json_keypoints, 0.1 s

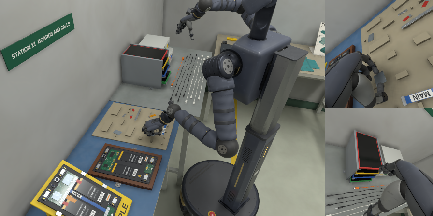R 504 -38 429, 0 0 -100, 100 0 0, 96, tips 15 -12 123, 21 106 124, 4 106 125, -13 107 122, -28 104 102. L 299 379 23, 1 1 -100, -73 -68 -2, 13, tips 17 -27 107, 17 -65 108, 6 -44 64, -10 -41 57, -22 -41 52. Base. Camera -428 1020 957, 57 -55 -61, -67 -74 5
{"right": {"points": [504.2, -37.9, 548.5, 446.2, -37.9, 428.5, 562.2, -37.9, 428.5], "thumb": [14.9, -12.0, 123.1], "index": [21.1, 105.6, 124.2], "middle": [3.9, 106.3, 125.3], "ring": [-12.6, 106.7, 121.6], "little": [-28.2, 104.4, 102.2]}, "left": {"points": [297.9, 378.0, 143.3, 287.4, 368.1, 23.0, 311.4, 390.4, 23.5], "thumb": [17.2, -26.9, 106.9], "index": [17.5, -65.4, 108.1], "middle": [6.2, -43.8, 63.8], "ring": [-9.5, -41.1, 56.8], "little": [-21.5, -40.9, 51.7]}, "base": [0.0, 0.0, 0.000]}

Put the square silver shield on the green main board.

{"right": {"points": [504.2, -37.8, 548.4, 446.2, -37.8, 428.4, 562.2, -37.8, 428.3]}, "left": {"points": [296.1, 409.3, 164.4, 290.2, 403.9, 44.3, 305.1, 417.3, 44.6], "thumb": [17.0, -30.5, 105.3], "index": [18.4, -59.4, 105.7], "middle": [6.2, -44.2, 63.0], "ring": [-10.0, -41.6, 56.4], "little": [-21.2, -40.8, 51.7]}}
